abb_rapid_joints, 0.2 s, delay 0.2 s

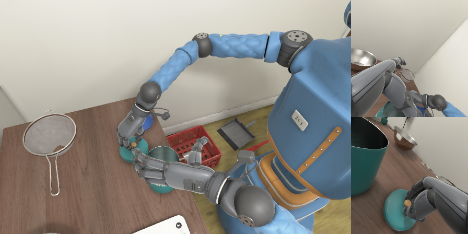R joints 90 42 -88 77 70 -47 22, 700 -256 796, 0 -1 -100, 95 32 0, 15, tips 17 29 124, 25 63 125, 6 58 125, -13 53 121. L joints 81 28 -61 95 70 -32 84, 636 -45 1052, -8 -96 -26, -100 9 0, 96, tips 17 37 107, 32 -130 106, 6 -131 108, -21 -131 104. Torso joints 242. Camera 749 224 1491, -27 -60 -76, -93 37 4
T_ROB_R: MoveAbsJ [89.7,42.5,-88.5,76.7,69.9,-47.2,21.9], vmax, fine, tool0;
T_ROB_R: g_MoveTo 15.0;
T_ROB_R: Set_thumb [16.7,28.7,123.6];
T_ROB_R: Set_index [24.9,62.5,125.4];
T_ROB_R: Set_middle [5.6,57.9,125.0];
T_ROB_R: Set_ring [-13.1,52.9,121.3];
T_ROB_L: MoveAbsJ [80.6,28.4,-60.7,94.7,69.7,-31.8,83.5], vmax, fine, tool0;
T_ROB_L: g_MoveTo 96.0;
T_ROB_L: Set_thumb [16.6,36.7,106.7];
T_ROB_L: Set_index [31.8,-129.5,106.1];
T_ROB_L: Set_middle [5.6,-131.2,107.8];
T_ROB_L: Set_ring [-20.5,-130.9,104.0];
Set_torso [242.1];

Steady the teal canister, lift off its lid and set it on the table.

T_ROB_R: MoveAbsJ [90.9,43.1,-87.7,77.7,70.6,-49.0,21.6], vmax, fine, tool0;
T_ROB_R: g_MoveTo 37.8;
T_ROB_R: Set_thumb [17.2,17.0,123.0];
T_ROB_R: Set_index [26.0,76.7,124.7];
T_ROB_R: Set_middle [5.6,75.1,124.3];
T_ROB_R: Set_ring [-15.3,75.0,121.3];
T_ROB_L: Set_thumb [16.7,37.3,106.2];
T_ROB_L: Set_index [31.5,-130.2,106.7];
T_ROB_L: Set_middle [5.6,-130.6,107.7];
T_ROB_L: Set_ring [-20.6,-130.5,103.5];
